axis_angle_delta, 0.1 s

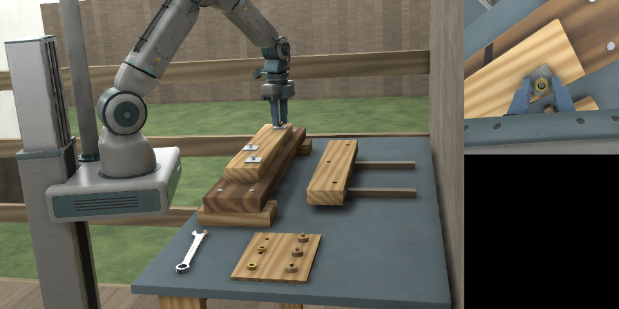R 478 312 136, -1 0 -100, 65 76 -1, 29. Base. Camera 403 -1550 553, -4 96 -27, 100 2 -8

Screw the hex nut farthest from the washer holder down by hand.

position: -0.1 0.1 0.0; rotation: -0.01 0.09 1.00 0.3; gripper: 1.3
base: 0.0 0.0 0.0
